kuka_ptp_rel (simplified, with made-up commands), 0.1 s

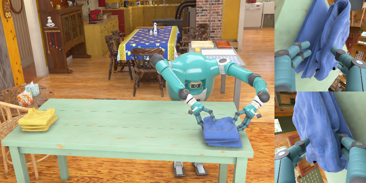R joints 146 50 -136 86 47 5 -102, 718 -42 859, 56 57 -60, -40 -44 -80, 51, tips 0 -34 146, 12 32 147, -12 37 147. L joints 107 50 -65 47 -51 59 -63, 751 106 851, 27 -75 -61, 21 -57 79, 46, tips 0 33 145, 12 -31 146, -12 -29 147. Torso joints 325. Base. Camera 2243 -514 1661, -94 3 -35, 5 100 -4

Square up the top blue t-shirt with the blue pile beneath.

R: PTP_REL {A1 0.15, A2 -0.08, A3 -0.13, A4 -0.02, A5 0.02, A6 0.07, A7 0.12}
R: GRIP(53.5)
L: PTP_REL {A1 0.02, A2 0.07, A3 0.02, A4 0.04, A5 0.00, A6 0.05, A7 0.02}
L: GRIP(46.0)
